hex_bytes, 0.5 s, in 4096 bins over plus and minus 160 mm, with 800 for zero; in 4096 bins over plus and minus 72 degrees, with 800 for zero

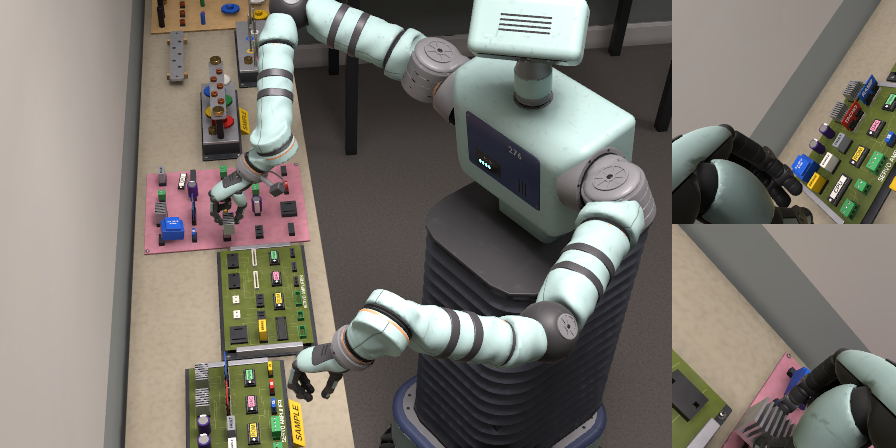R -212 1286 1436, -1 100 0, -99 -1 -12, 8, tips 13 24 104, 13 53 105, 6 37 53. L -26 1135 893, 0 100 0, 99 0 -14, 10, tips 13 -28 105, 18 -51 105, 4 -51 106. Base. Camera 2160, 0 67 74, 100 0 0

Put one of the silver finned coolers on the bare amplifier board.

AE27DC8BA7F67F8805FFF8008008008008008008008008007F8805802800800800E00800800800800800800800800800800800800
